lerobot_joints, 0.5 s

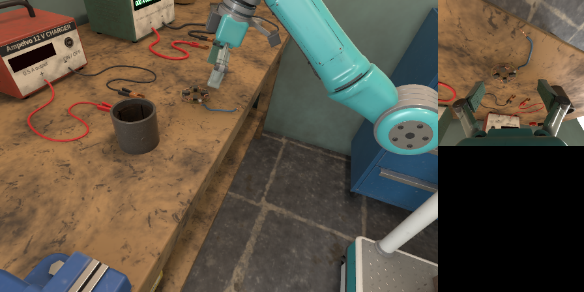R joints 5 44 84 9 -113 -25, 1035 -27 951, 27 12 -96, -41 91 0, 96. Camera 846 454 1221, 22 -69 -69, -92 -37 8
{"j1.pos": 4.6, "j2.pos": 43.6, "j3.pos": 84.3, "j4.pos": 8.5, "j5.pos": -112.6, "j6.pos": -24.7, "grip.pos": 100}

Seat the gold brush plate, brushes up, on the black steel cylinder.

{"j1.pos": 5.3, "j2.pos": 47.6, "j3.pos": 75.2, "j4.pos": 8.5, "j5.pos": -110.3, "j6.pos": -26.3, "grip.pos": 100}
